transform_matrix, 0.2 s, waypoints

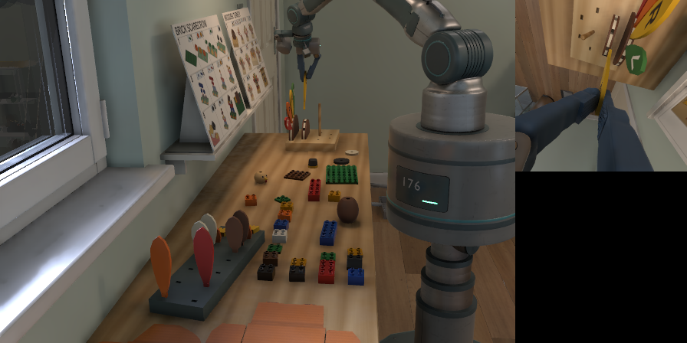R -222 -745 240, -26 -20 -94, 59 -81 1, 5. Base. Camera 1299 702 569, -63 -71 -31, -74 67 -4
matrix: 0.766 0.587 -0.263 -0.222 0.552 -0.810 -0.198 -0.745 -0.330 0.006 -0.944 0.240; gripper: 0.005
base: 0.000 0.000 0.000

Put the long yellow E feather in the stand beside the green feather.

matrix: 0.762 0.588 -0.269 -0.225 0.552 -0.809 -0.204 -0.770 -0.338 0.007 -0.941 0.244; gripper: 0.000
